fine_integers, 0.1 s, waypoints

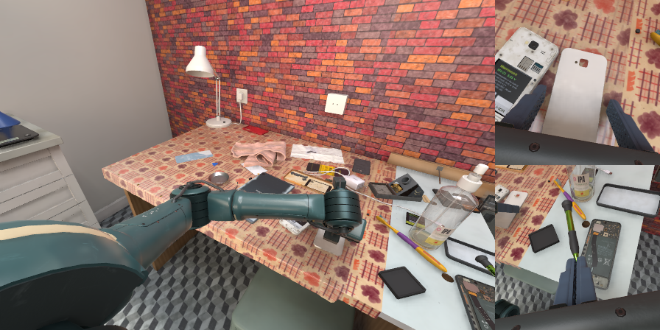R 452 -222 123, 58 39 -71, 55 -84 -1, 1. L 552 85 25, 57 6 -82, 7 -100 -2, 80. Base. Head 35 30. Camera 103 52 455, 71 49 -51, 57 -82 0
45201,-22167,12285,-26045,-7737,-10634,124,55233,8461,2453,-29537,-998,-9332,7995,0,0,0,6108,5317

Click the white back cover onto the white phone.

45199,-22157,12298,-25950,-7820,-10732,18,55289,8526,1949,-29541,-999,-9347,7995,19,-71,7,6053,5308
